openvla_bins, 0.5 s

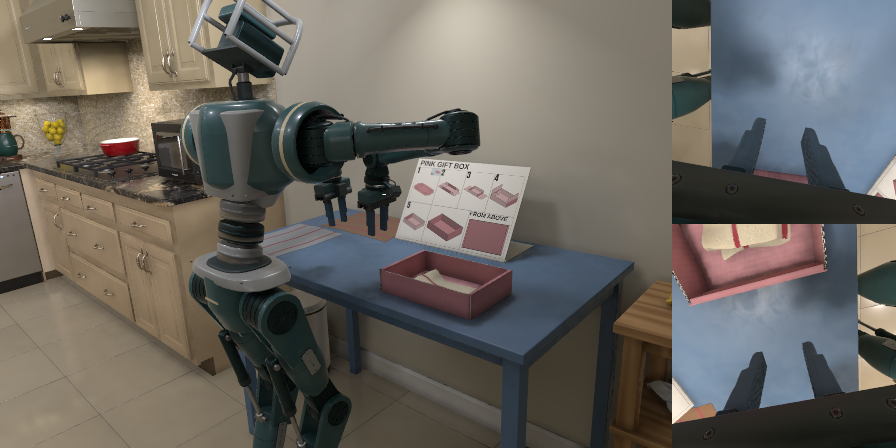R 117 13 1462, 4 93 37, -72 28 -63, 41. L 6 -12 1574, 15 96 24, 72 -28 64, 40. Base. Camera 1374, -7 -96 -28

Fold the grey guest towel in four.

128 128 128 128 128 128 94 128 128 128 128 128 128 93 127 190 128
